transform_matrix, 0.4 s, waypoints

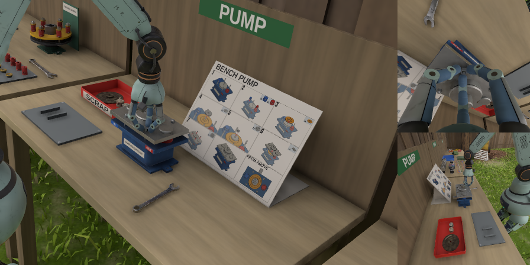R 400 -135 143, 8 6 -100, -22 97 4, 13, tips 0 -15 147, 13 8 146, -13 5 146. Base. Camera -324 -1022 758, 64 60 -48, 73 -68 12
matrix: -0.973 -0.220 0.076 0.400 -0.215 0.975 0.061 -0.135 -0.087 0.043 -0.995 0.143; gripper: 0.013; thumb: 0.000 -0.015 0.147; index: 0.013 0.008 0.146; middle: -0.013 0.005 0.146
base: 0.000 0.000 0.000

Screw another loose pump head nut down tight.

matrix: -0.994 -0.086 0.069 0.399 -0.083 0.995 0.055 -0.134 -0.074 0.049 -0.996 0.141; gripper: 0.000; thumb: 0.000 -0.010 0.145; index: 0.010 0.006 0.145; middle: -0.008 0.005 0.145
